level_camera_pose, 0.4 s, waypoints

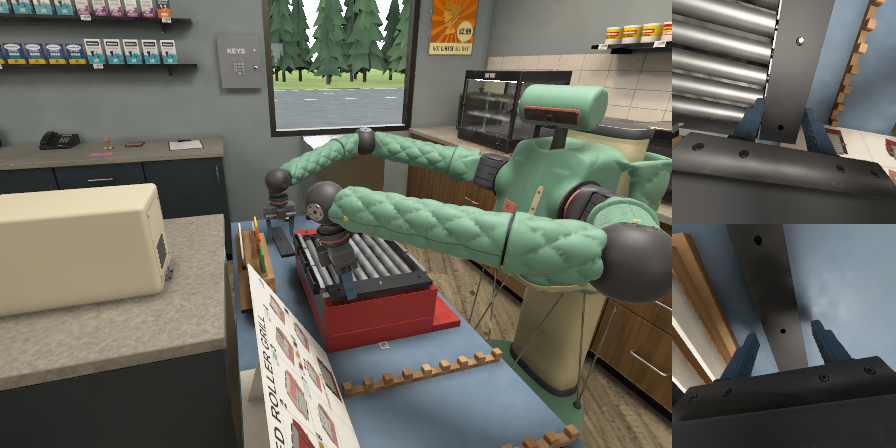R -206 580 1241, 0 100 -1, 94 0 34, 70. L 25 458 700, 22 98 4, 26 -2 -97, 49. Base. Camera 613, 0 40 92, 100 0 0
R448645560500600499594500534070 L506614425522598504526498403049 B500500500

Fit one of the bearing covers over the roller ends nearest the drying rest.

L506617425522597504526498403039
